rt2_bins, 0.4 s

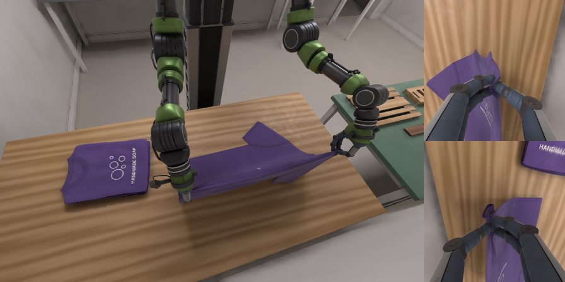R 689 -311 1035, 0 0 -100, -99 -10 0, 0, tips 0 -11 145, 12 5 146, -12 7 146. L 692 312 1035, 0 0 -100, 99 -11 0, 0, tips 0 7 145, 12 -7 146, -12 -7 146. Base. Camera 892 -325 1663, -49 22 -84, 29 95 8

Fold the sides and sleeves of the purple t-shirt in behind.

0 132 128 140 127 122 128 255 128 128 128 128 128 128 128 128 128 132 128 140 127 122 128 254 128 128 128 128 128 128 128 128 128 128 128 128
